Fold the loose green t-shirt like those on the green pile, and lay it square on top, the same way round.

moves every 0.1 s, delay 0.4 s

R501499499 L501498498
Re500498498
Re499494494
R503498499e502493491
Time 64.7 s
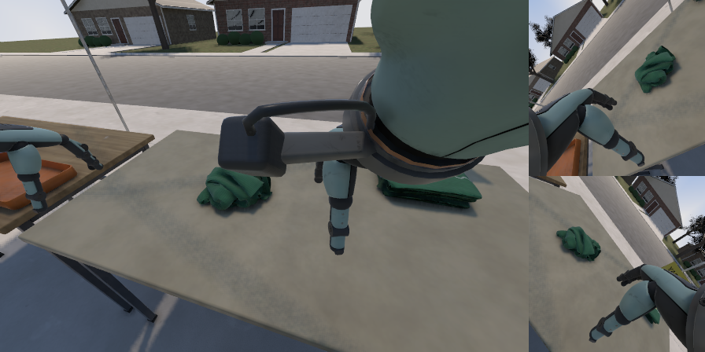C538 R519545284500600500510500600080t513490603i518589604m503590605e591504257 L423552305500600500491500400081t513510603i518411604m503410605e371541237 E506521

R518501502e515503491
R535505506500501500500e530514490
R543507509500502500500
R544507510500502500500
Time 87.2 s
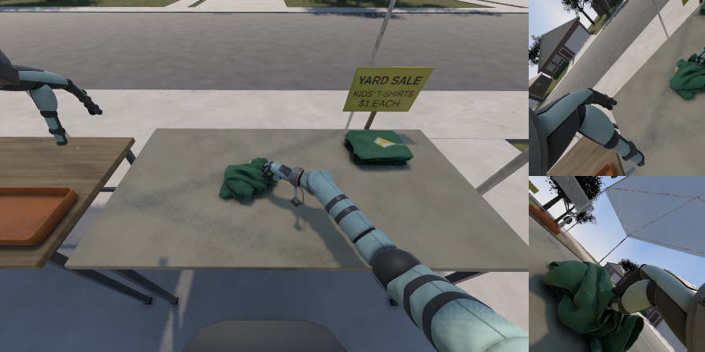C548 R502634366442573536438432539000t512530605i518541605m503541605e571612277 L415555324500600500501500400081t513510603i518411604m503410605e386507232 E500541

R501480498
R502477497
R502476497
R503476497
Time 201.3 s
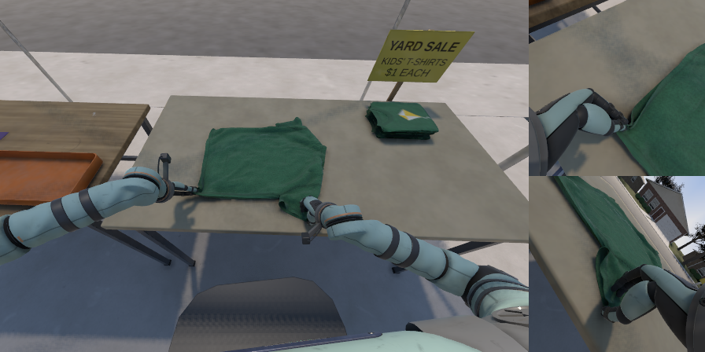C555 R536645307500600501476500597028t513519604i518560605m503559605e610609253 L446640327569564535572435477000t511464604i518461604m503458607e381582255 E494549

R500501501t500503500m500496500
R500501501t500503500i500497500m500496500
R500500501t500504501m500496501
Rt499504500i500498501m500496501
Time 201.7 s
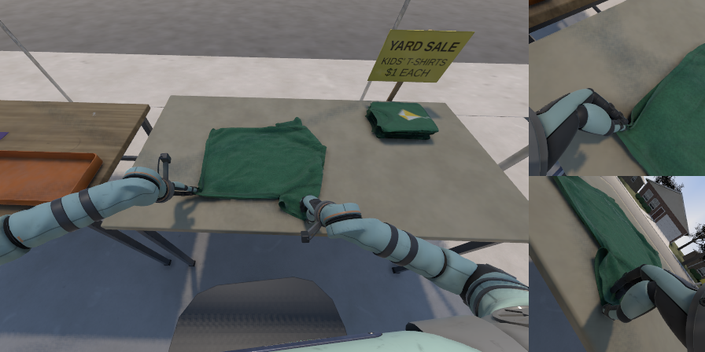C555 R536645308500600500476500597020t513522604i518556605m503555605e609609254 L446640326569564535572435477000t511464604i518461604m503458607e381582255 E494549

R500501501t499504500i500498501m500496501
Rt500506500i500497501m500495501
R501500500t500505500i500496500m500495500
Rt500505500i500495500m500495500
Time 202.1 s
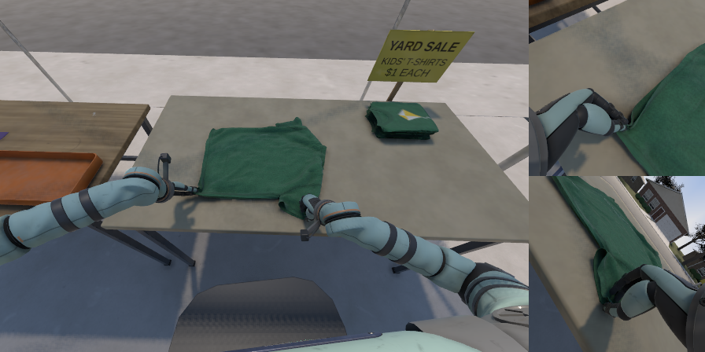C555 R536645309500600501476500597013t513526605i518553605m503550605e609609255 L446640327569564535572435477000t511464604i518461604m503458607e381582255 E494549

Rt500506500i500495500m500495500
Rt500506500i500495500m500495500
Rt500507500i500495500m500495500
R500501498t500506499i500494499m500500499
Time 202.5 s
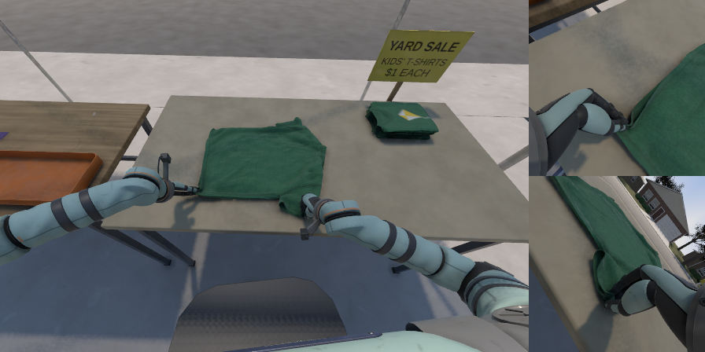C555 R536645309500600501476500597003t513531605i518548605m503545605e609609255 L446640327569564535572435477000t511464604i518461604m503458607e381582255 E494549

Rt500504498i500493498m500500499
Rt500515496i499492497m501494498 Li496523486
Rt502529489i498484493m501489496 Lt506472485i497516491m501510493
Rt505542479i496476487m501485493 L500500498t503494496i500495501m500494498
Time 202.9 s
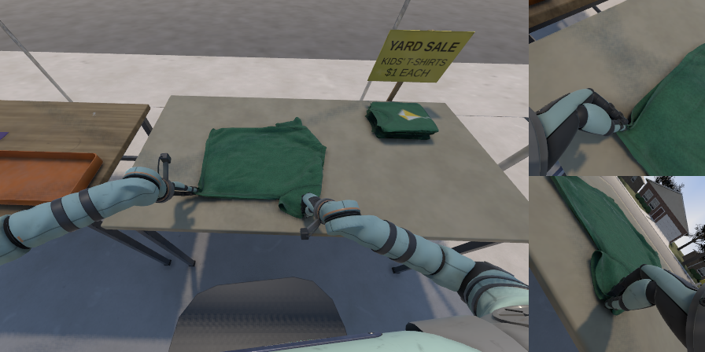C555 R536645309500600501476499597000t513532606i518545606m503542606e609609255 L446640327569564535572435477000t511464604i518461604m503458607e381582255 E494549

Rt506545474i497473484m501484491 Lt502517500i500479501m500483499
Lt502523500i501475501m500480499
Lt503525500i499476499m500483499
Lt501513500i499488499m500491499
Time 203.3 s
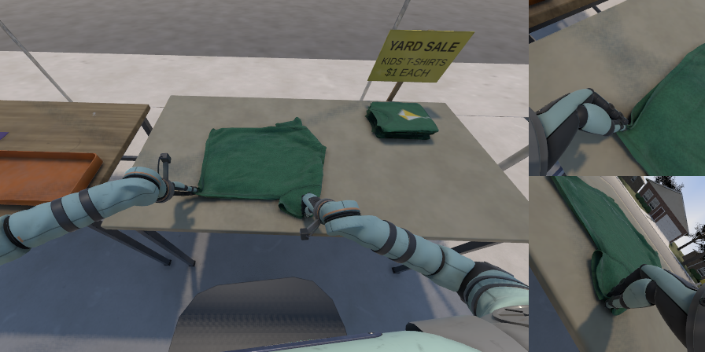C555 R536645309500600501476500597000t512533606i517543606m504541606e609609255 L446640327569563535572435477000t511464604i518461604m504457607e381582255 E494549

Lt500504500i499497500m500497500
Lt500499500
hold
hold
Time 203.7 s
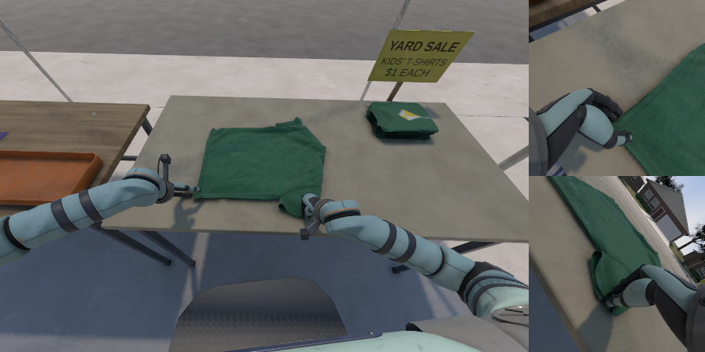C555 R536645309500600501476500597000t513534606i518543606m503540606e609609255 L446640326569564535572435477036t513485604i518436605m503437605e381583255 E494549

hold
L496495498
L491492497
L489491496
L489491496
L489491496
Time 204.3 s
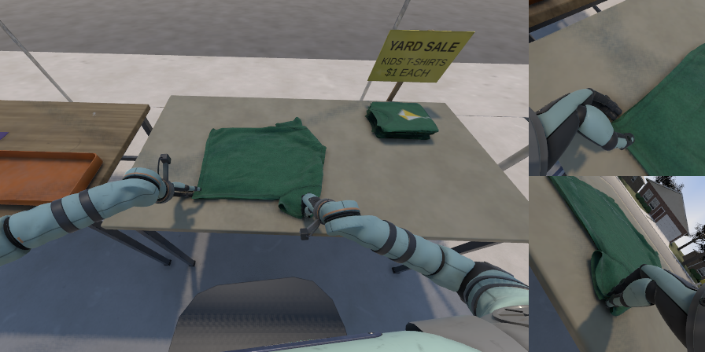C555 R536645309500600501476500597000t513534606i518543606m503540606e609609255 L446640326569564535572435477037t513486604i517436605m503435605e381583255 E494549

L491492497500501501500
L495492498501506504500
L499491499503511507500
L501491500503513508500
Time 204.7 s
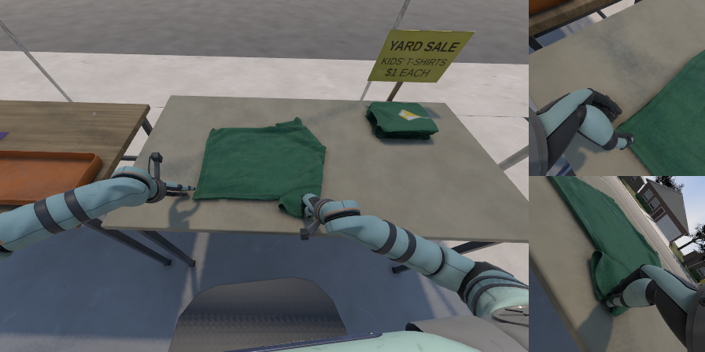C555 R536645309500600501476500597000t513534606i518543606m503540606e609609255 L441637325569564535572435477037t513486604i517436605m503435605e378579252 E494549

L502491500503513508500
L502491500503513508500
L502491500503514508500
L502491500503514508500
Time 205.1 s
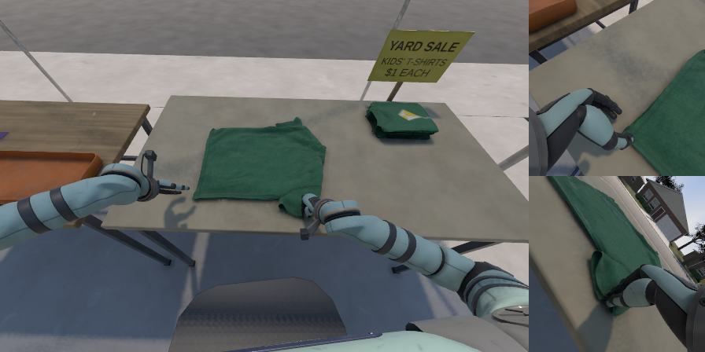C555 R536645309500600501476500597000t513534606i518543606m503540606e609609255 L438634324568567531573439469037t513486604i517436605m503435605e376575251 E494549

L502491499503513509500
L502492499503513509500
L503492500503513508500
L504495500503513508500
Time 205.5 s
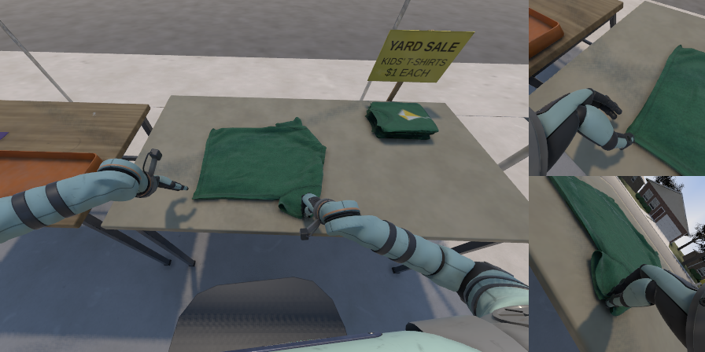C555 R536645309500600501476500597000t513534606i518543606m503540606e609609255 L439631324564574520572450452037t513486604i517436605m503435605e376572252 E494549

L505499501503514509500
L506500501503514509500
L506501500503514508500
L506501501503514508500
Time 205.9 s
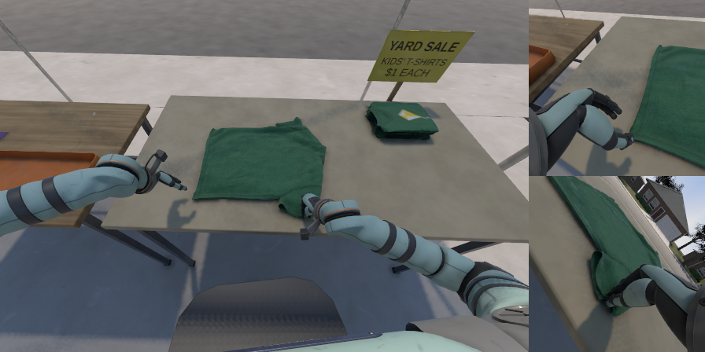C555 R536645309500600501476500597000t513534606i518543606m503540606e609609255 L439628324557581511566462436037t513486604i517436605m503435605e376570254 E494549

L506500501503514509500
L506500501503513509500
L506501500503513508500
L506501500503514508500
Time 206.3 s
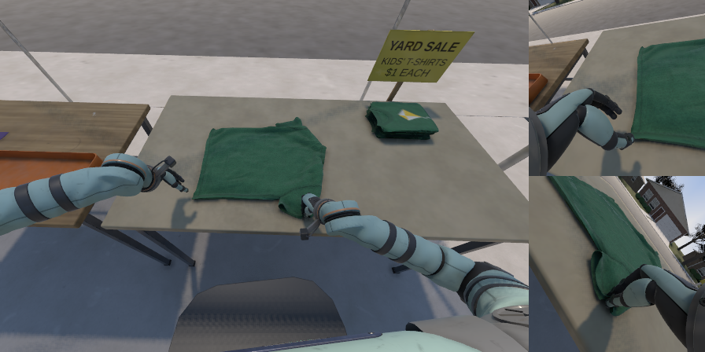C555 R536645309500600500476500597000t513534606i518543606m503540606e609609255 L441629324547588503555474421037t513486604i517436605m503435605e377570256 E494549

L506500500503514509500
L506500500503514509500
L506501501503514508500
L506501500503513508500
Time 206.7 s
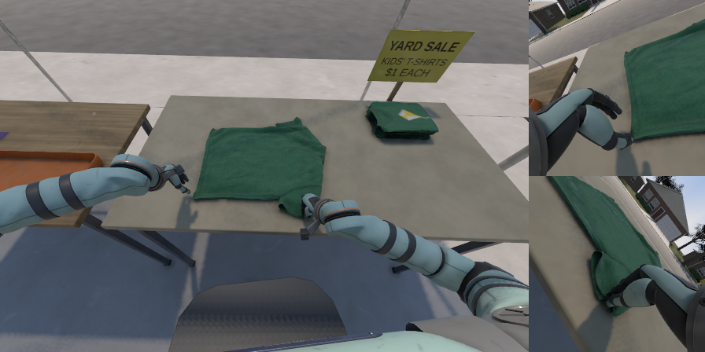C555 R536645309500600500476500597000t513534606i518543606m503540606e609609255 L443630325535594499540484410037t513486604i517436605m503435605e379571259 E494549

L506501500503513509500e503497507
L506501500503514509500
L506501500503514508500
L506501500503513508500
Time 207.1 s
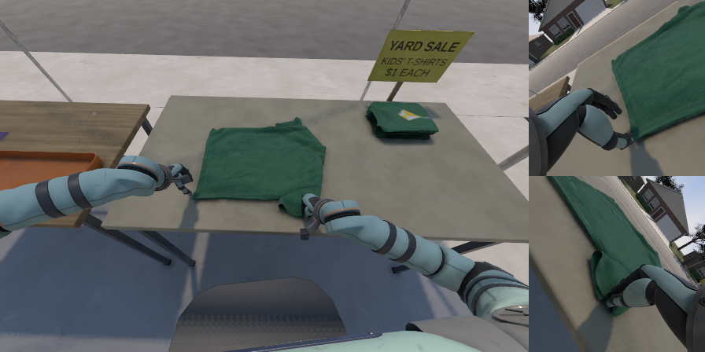C555 R536645309500600501476500597000t513534606i518544606m503540606e609609255 L445631325522598497521492403037t513486604i517436605m503435605e380572261 E494549

L506501500502513508500
L504500499501508505500
hold
hold
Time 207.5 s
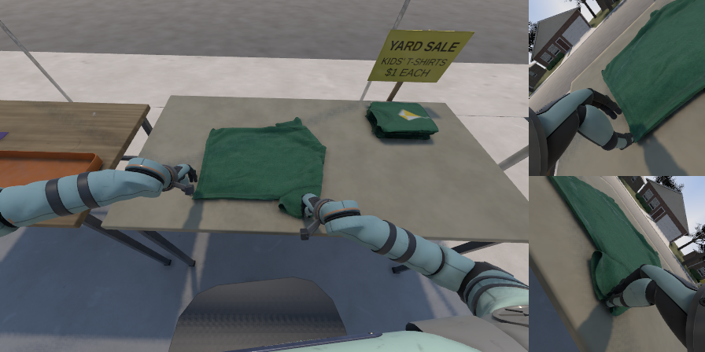C555 R536645309500600500476500597000t513534606i518544606m503540606e609609255 L447632325508600498501498400037t513486604i517436605m503435605e382571264 E494549

hold
L501501499
L501503498
L501503498
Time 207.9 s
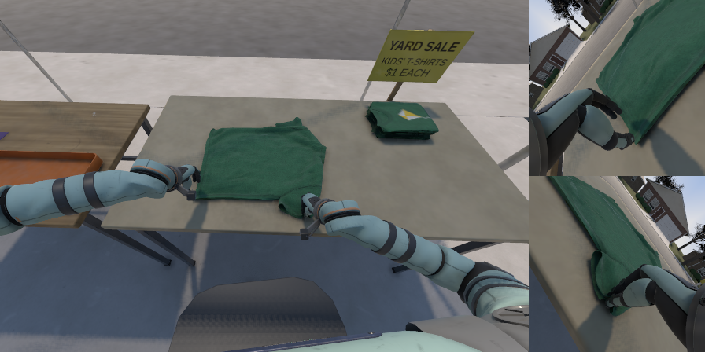C555 R536645309500600501476500597000t513534606i518544606m503540606e609609255 L448633325500600500489500401037t513486604i517436605m503435605e383571265 E494549

L501504498
L501504497
L502504497
L502504498
L501504498
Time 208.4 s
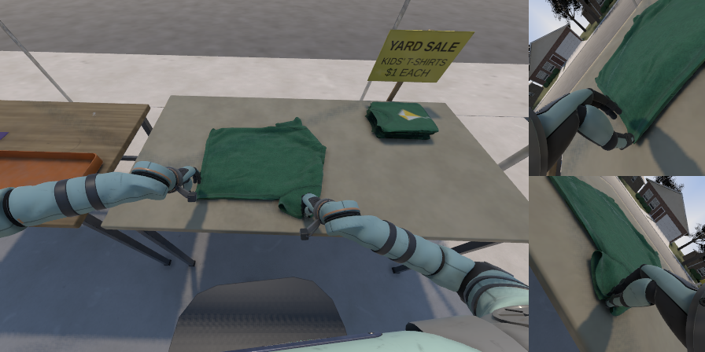C555 R536645309500600500476500597000t513534606i518544606m503540606e609609255 L449634325500600500489500401037t513486604i517436605m503435605e383572265 E494549

L501504498
L501504498
L501504497
L501504497
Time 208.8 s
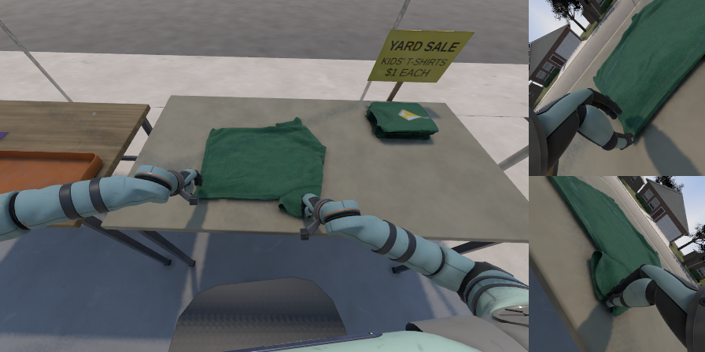C555 R536645309500600501476500597000t513534606i518544606m503540606e609609255 L449637324500600500489500401037t513486604i517436605m503435605e384574265 E494549

L501504498
L501504499
L501504499
L501504499
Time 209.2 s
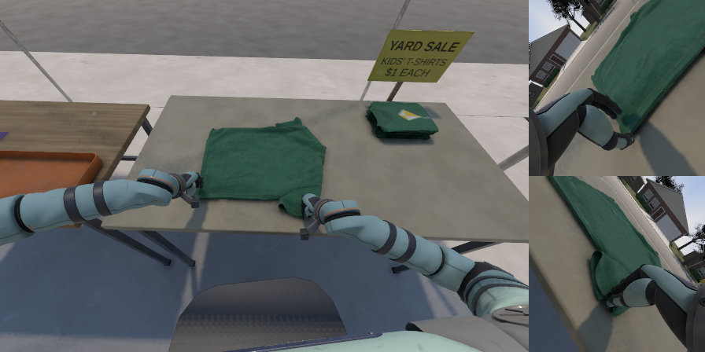C555 R536645309500600500476500597000t513534606i518544606m503540606e609609255 L449639324500600500489500401037t513486604i517436605m503435605e384575264 E494549

L500504499
L500503499
L501502500
L501502500
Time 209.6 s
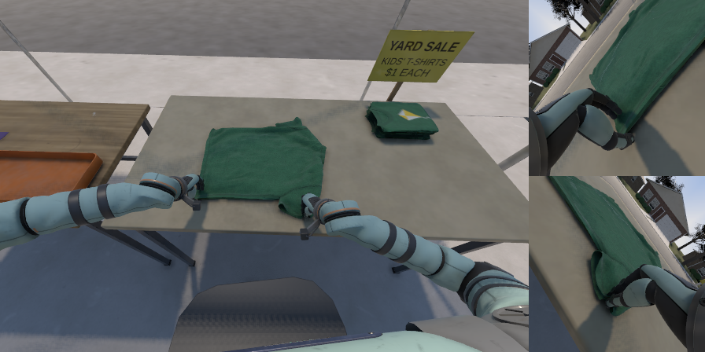C555 R536645309500600500476500597000t513534606i518544606m503540606e609609255 L450641323500600500489500401037t513486604i517436605m503435605e384577264 E494549

L500502499
L500502499
L500502499
L500502499
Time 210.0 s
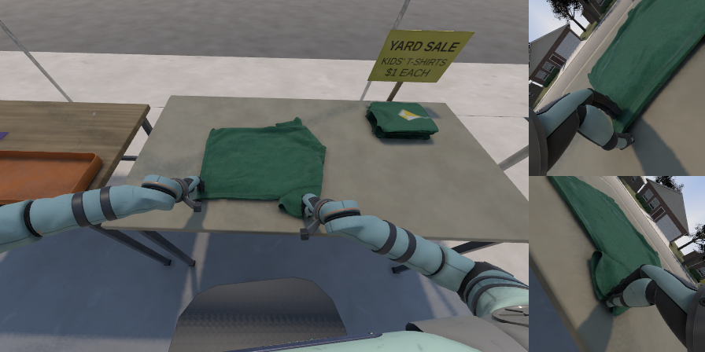C555 R536645309500600501476500597000t513534606i518544606m503540606e609609255 L450643323500600500489500401037t513486604i517436605m503435605e385578264 E494549

R500499499 L500499499
hold
R500499500 L500499500m500501500
hold
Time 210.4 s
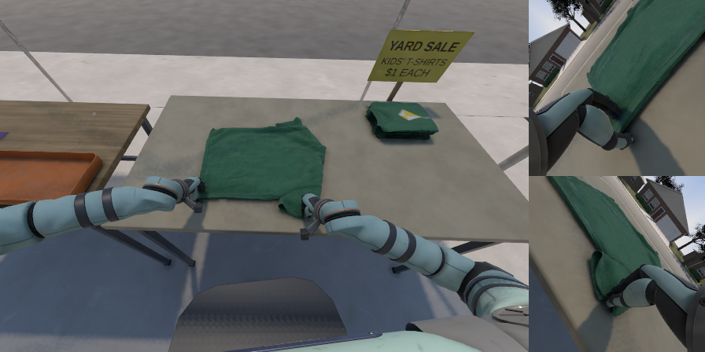C555 R536645309500600501476500597000t513534606i518544606m503540606e609609255 L450645323500600500489500401037t513486604i517436605m503435605e385579264 E494549

hold
hold
hold
Li501500500
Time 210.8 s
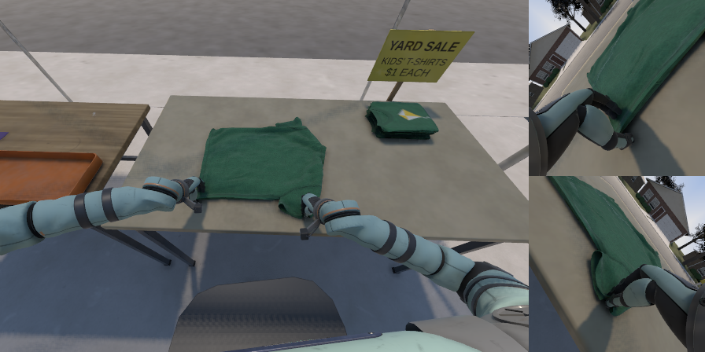C555 R536645309500600500476500597000t513534606i518544606m503540606e609609255 L450645323500600500489500401037t513486604i517436605m503436605e385579263 E494549

hold
L500500499
hold
Li500499500
Lm500500501
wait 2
Lt500496500i500505500m500505500
L500500500m500506500
Lt499496501
L501500500t499497500i500505500m500505500
L501500501t500496500i500505500m500505500
Lt500495500i500505500m500505500
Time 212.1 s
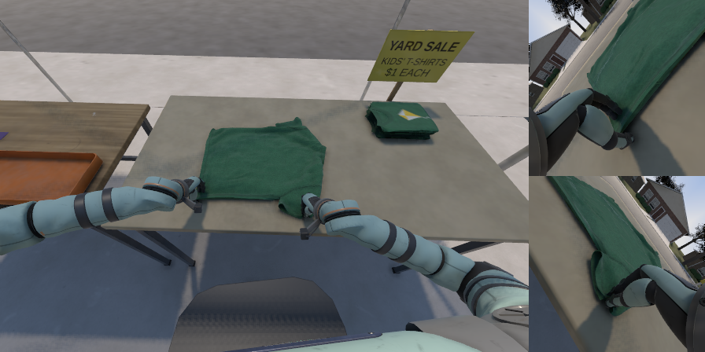C555 R536645309500600500476500597000t513534606i518544606m503540606e609609255 L449645323500600500489500401034t513484604i518438605m504438605e385579263 E494549

L500500500i500505500m500505500
L500500501t500496500i500505500m500505500
Lt500496500i500505500m500505500
L500500500t500496500i500505500m500505500
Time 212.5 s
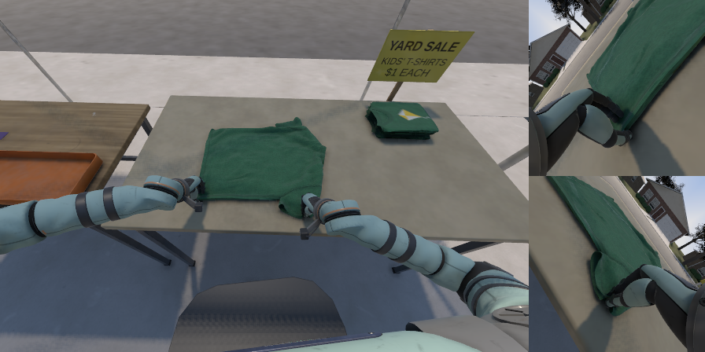C555 R536645309500600500476500597000t513534606i518544606m503540606e609609255 L450645324500600500489500401023t513480604i518444605m504444605e385579264 E494549

L500500500t500495500i500505500m500505500
L501500501t500495500i500505500m500505500
Lt500495500i500505500m500505500
L500500500t500495500i500505500m500505500
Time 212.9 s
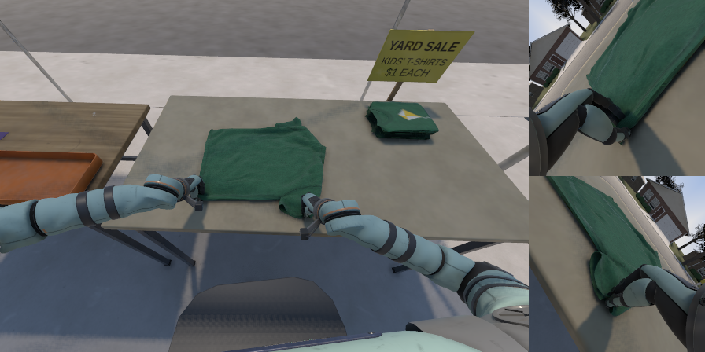C555 R536645309500600500476500597000t513534606i518544606m503540606e609609255 L450645325500600500489500401013t513475605i518449605m504450605e385579264 E494549

L500500500t500494500i500506499m500505500
L501500500t500494500i500506499m500505500
L501500500t500492499i499506498m500505499
Lt501482494i498511496m500506497
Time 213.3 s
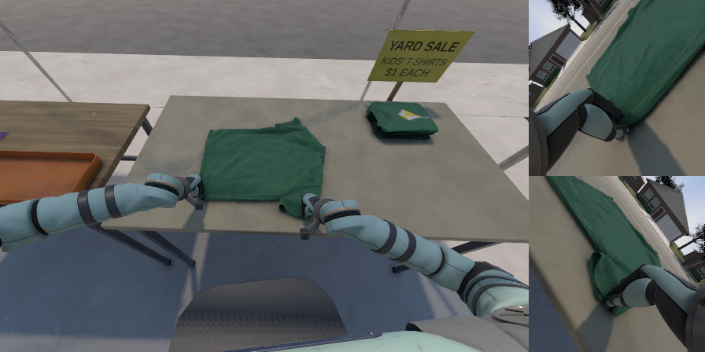C555 R536645309500600500476500597000t513534606i518544606m503540606e609609255 L450645326500600500489500401003t513471605i518455606m504456605e386579265 E494549

Lt503467485i497520490m501511494
Lt506457475i496527484m502515491
hold
hold
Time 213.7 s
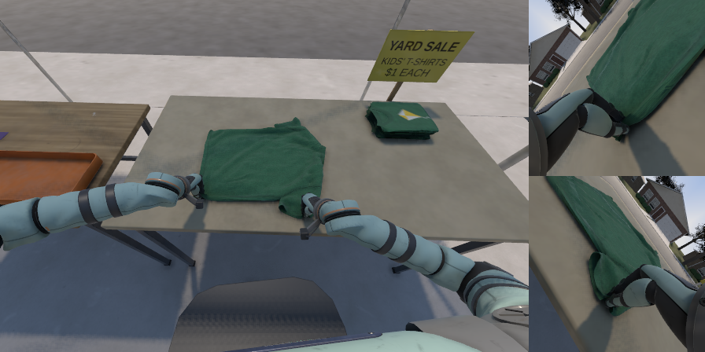C555 R536645309500600500476500597000t513534606i518544606m503540606e609609255 L450644326500600500489500401000t513470606i518458605m503459606e386579265 E494549

hold
R500498500
R500493501 L500498500
R500487503 L500495500499500500500
R500484504499501500500 L500493501498499500500
R500484505 L500492502498499500500t506458474
R499484507 L500492502
R500484507499501500500 L500493502498499500500
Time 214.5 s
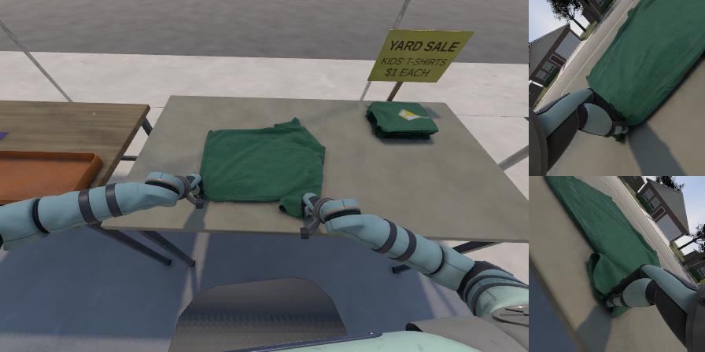C555 R536643310500600500476500597000t513534606i518544606m503539606e608609256 L450644326500600500489500401000t512469606i518458605m503461606e386579265 E494549

R500485508 L500493502
R499486509499500499500 L500492503499499500500
R499485511 L500493503498499500500
R500486511499501500500 L500493504
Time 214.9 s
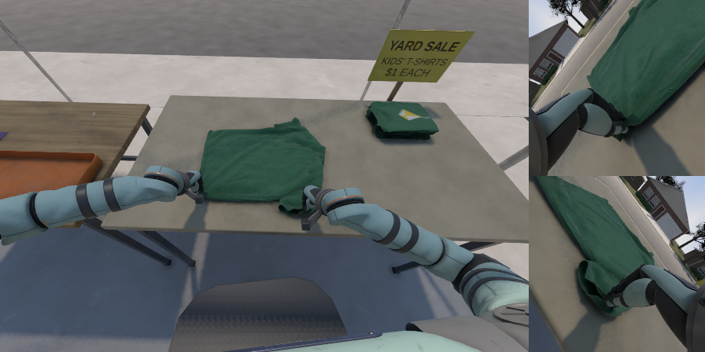C555 R535637312500600499477501597000t513534606i518544606m503539606e607608259 L450642327500600497490497401000t512469606i518458605m503461606e386577266 E494549

R500487512 L500493504499500500500
R500488513 L500493504498499500500
R500488513499501500500 L500494504498499501500
R500489514 L500494505498499501500
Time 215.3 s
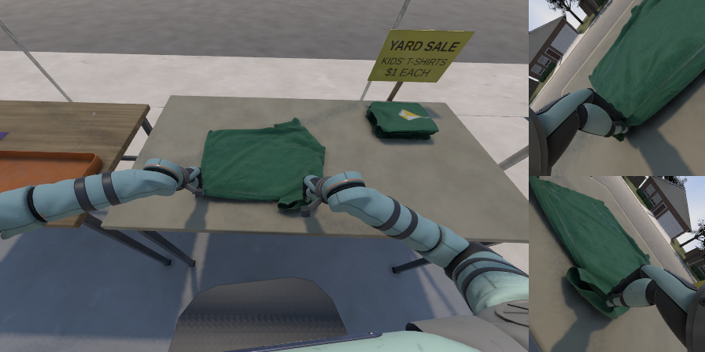C555 R535631317501600498478503597000t513534606i518544606m503539606e606606265 L450639328500600494492494401000t512469606i518458605m503461606e387575268 E494549

R499490515 L500495505
R499491515499500500500 L500495505499499500500
R499491515499501500500 L500495505498499500500
R499492516 L500495505
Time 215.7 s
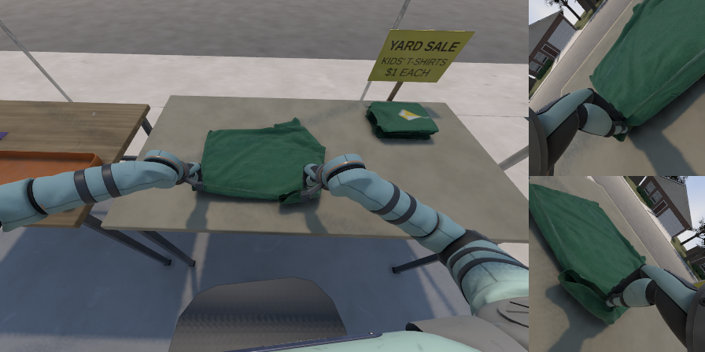C555 R535626323501600496479504598000t513534606i518544606m503539606e604604271 L450637331500600491493491401000t512469606i518459605m503461606e388573270 E494549

R500493516 L500496505499499500500
R500494516499501500500 L500496505498499500500m502514491
R499496517 L500497506
R499497517 L500497506499499500500
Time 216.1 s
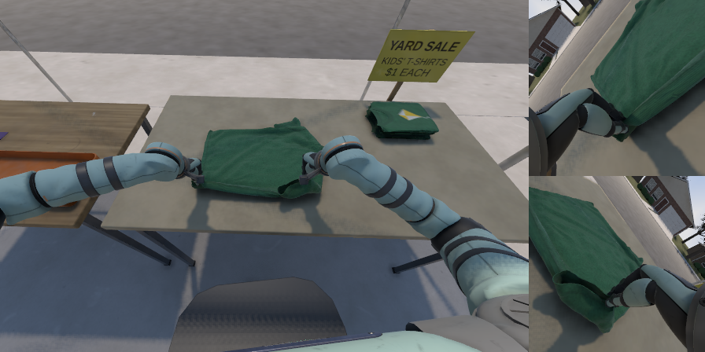C555 R535622330501600494480506598000t513534606i518544606m503539606e602601276 L450635333500599488494488401000t512469606i518459605m503461606e389572272 E494549

R500497517500500499500 L500497505498499500500
R500498517499501500500 L500498505498499500500
R499500516499501500500 L500499506499499500500
R499501516 L500499506499499500500
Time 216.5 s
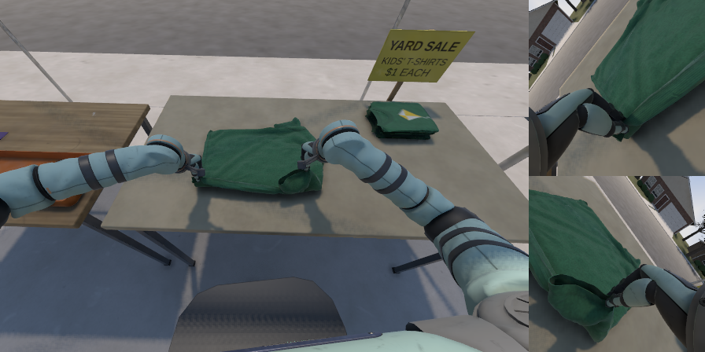C555 R534620337501600493481507598000t513534606i518544606m503539606e599599281 L450634336500599486495486401000t512469606i518459605m503461606e390571274 E494549

R499502516500500500500 L500499505498499500500
R499502516500501500500 L499500505
R500503515500501500500 L500500505499500500500
R500504515 L500500505498499500500
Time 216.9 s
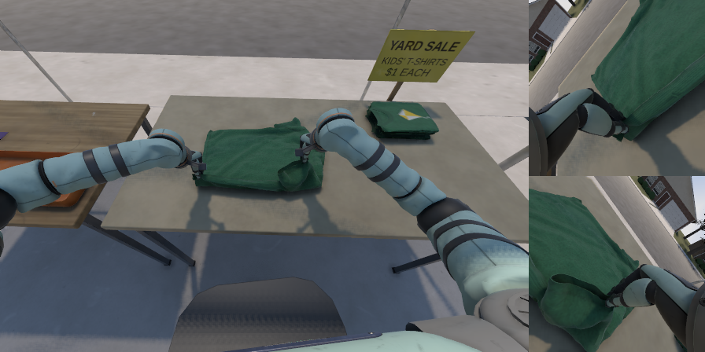C555 R534620345501600491482509598000t513534606i518544606m503539606e596597285 L450634339500599483497483401000t512469606i518459605m503461606e392571276 E494549

R500505515499500500500 L500501504
R500506514499501500500 L500501504499499500500
R499507513 L500501505499499501500
R499508512500501500500 L500502504498499501500
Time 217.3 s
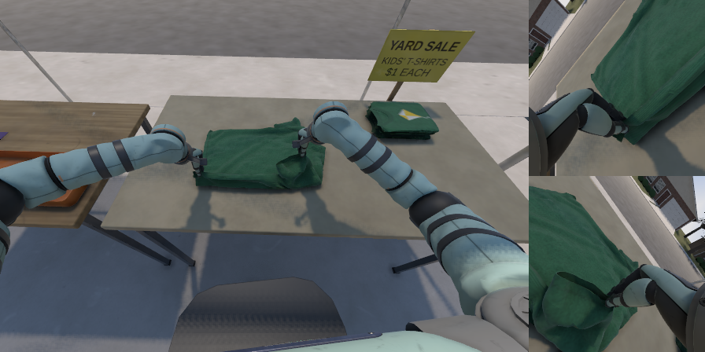C555 R534622353501600491483510598000t513534606i518544606m503539606e592596288 L449635341500598481498481402000t512469606i518459605m503460606e394571277 E494549

R500509512 L500503504
R500509511499500499500 L500503503499500500500
R500510510 L500503503498499500500
R499510509500501500500 L500503503
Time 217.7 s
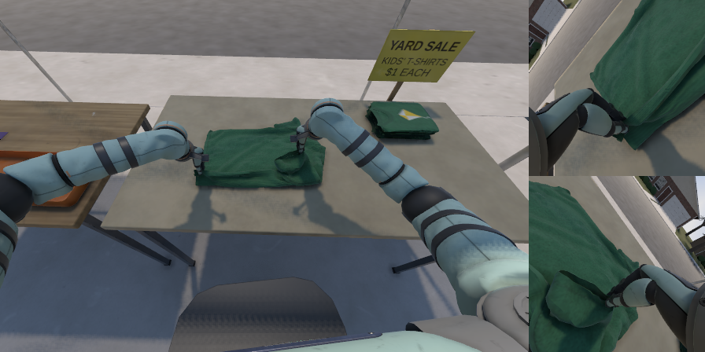C555 R533626360501599489484511598000t513534606i518544606m503539606e588595290 L449636344500598478499478402000t512469606i518459605m503460606e397571279 E494549

R500511508500501500500 L500503502499499500500
R500511507499501500500 L500503502498499500500
R500511506 L500504502
R500512505 L500504501499499500500
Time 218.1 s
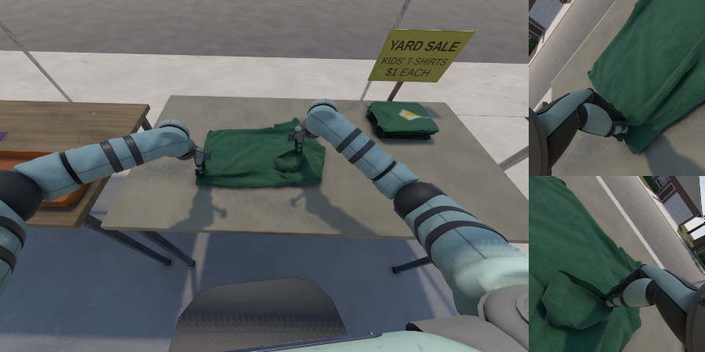C555 R533631365502599487485513598000t513534606i518544606m503539606e585595292 L449638346500597475501475403000t512469606i518459605m503460606e399572280 E494549

R500513504500501500500 L500504501498499500500
R500512503499501500500 L500504501
R500507501
hold
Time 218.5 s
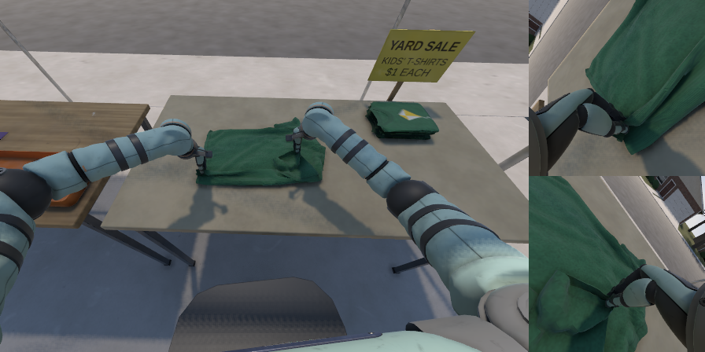C555 R533636369502599486486514598000t513534606i518544606m503539606e581595293 L449640347501596473502473404000t512469606i518459605m503460606e401573282 E494549

hold
hold
R500497501 L500498500499500500500
R500497503 L500498501498500500500
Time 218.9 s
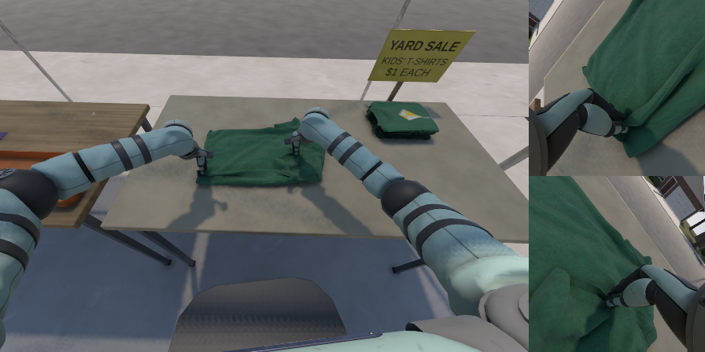C555 R533642371502599485487515598000t513534606i518544606m503539606e579596293 L449642348501596471503471404000t512469606i518459605m503460606e402574282 E494549

R500497503 L500498502498500500500
R500496503 L499497502
R500496503 L499497502499500500500
R500496503 L499497502498500500500
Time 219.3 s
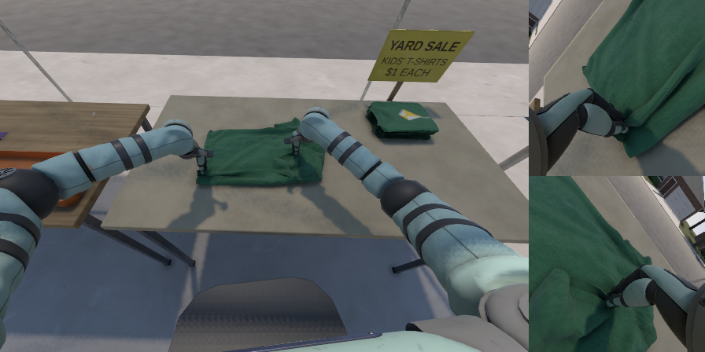C555 R533642371502599485487515598000t513534606i518544606m503539606e578596294 L449642348501595470503470405000t512469606i518459605m503460606e403574282 E494549

R500497503 L500497501
R500497503 L500498502499500500500
R500498503 L499499502498500500500
R501500503 L499499502498500500500
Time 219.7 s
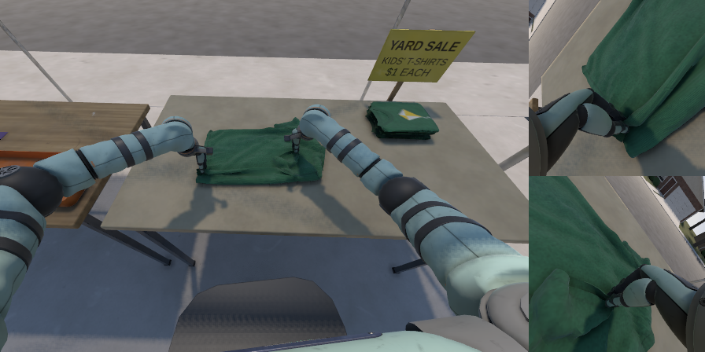C555 R533641373502599485487515598000t513534606i518544606m503539606e577594295 L449642349501595468503467405000t512469606i518459605m503460606e404574283 E494549

R501500504 L500500502498500500500
R500500504 L500500502498500500500
R499500503 L499500502498500500500
R500500503 L499500502
